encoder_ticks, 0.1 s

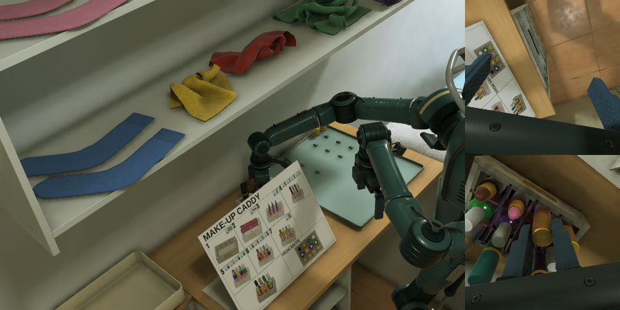R joints 76 47 -86 55 86 -80 19, 565 -419 86, 0 0 -100, 18 98 0, 21. L joints 101 9 -76 100 -76 104 -86, 351 -32 330, 0 0 -100, 0 100 0, 110. Torso joints 404. Base. Camera 799 1001 1362, -8 -79 -61, -98 19 -12
2917,2584,1074,2679,3022,1137,2260,21,3197,2151,1189,3187,1182,3228,1071,110,404,0,0,2048

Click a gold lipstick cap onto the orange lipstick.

2910,2581,1074,2674,3021,1143,2258,0,3197,2151,1188,3187,1182,3228,1071,110,404,0,0,2048
